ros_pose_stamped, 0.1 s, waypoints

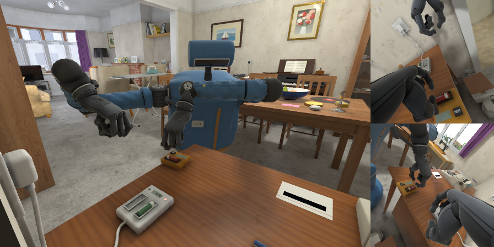R 561 -379 887, 0 0 -100, 34 94 0, 6, tips 17 30 108, 25 62 109, 6 44 75, -13 40 66. L 504 -199 811, 1 0 -100, -87 50 -1, 5, tips 17 -31 107, 25 -61 109, 6 -43 71, -13 -40 64. Camera 1079 -221 1108, -94 11 -33, 12 99 -1
right_pose: {position: {x: 0.5607, y: -0.3794, z: 0.8868}, orientation: {x: 0.172, y: 0.985, z: 0.000, w: 0.002}}
right_gripper: {position: 0.0061}
right_thumb: {thumb_x: 0.0171, thumb_y: 0.0302, thumb_z: 0.1079}
right_index: {index_x: 0.0253, index_y: 0.0621, index_z: 0.1087}
right_middle: {middle_x: 0.0056, middle_y: 0.0436, middle_z: 0.0748}
right_ring: {ring_x: -0.0131, ring_y: 0.0402, ring_z: 0.0664}
left_pose: {position: {x: 0.5041, y: -0.1990, z: 0.8107}, orientation: {x: -0.502, y: 0.865, z: -0.003, w: 0.003}}
left_gripper: {position: 0.0046}
left_thumb: {thumb_x: 0.0171, thumb_y: -0.0313, thumb_z: 0.1074}
left_index: {index_x: 0.0253, index_y: -0.0614, index_z: 0.1092}
left_middle: {middle_x: 0.0056, middle_y: -0.0434, middle_z: 0.0713}
left_ring: {ring_x: -0.0132, ring_y: -0.0402, ring_z: 0.0638}

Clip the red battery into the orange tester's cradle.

right_pose: {position: {x: 0.5607, y: -0.3793, z: 0.8861}, orientation: {x: 0.172, y: 0.985, z: 0.000, w: 0.002}}
right_gripper: {position: 0.0075}
right_thumb: {thumb_x: 0.0174, thumb_y: 0.0293, thumb_z: 0.1078}
right_index: {index_x: 0.0254, index_y: 0.0620, index_z: 0.1086}
right_middle: {middle_x: 0.0056, middle_y: 0.0436, middle_z: 0.0749}
right_ring: {ring_x: -0.0133, ring_y: 0.0406, ring_z: 0.0659}
left_pose: {position: {x: 0.4879, y: -0.1861, z: 0.8461}, orientation: {x: -0.502, y: 0.865, z: -0.001, w: -0.001}}
left_gripper: {position: 0.0051}
left_thumb: {thumb_x: 0.0171, thumb_y: -0.0315, thumb_z: 0.1074}
left_index: {index_x: 0.0251, index_y: -0.0615, index_z: 0.1092}
left_middle: {middle_x: 0.0056, middle_y: -0.0434, middle_z: 0.0743}
left_ring: {ring_x: -0.0132, ring_y: -0.0402, ring_z: 0.0664}
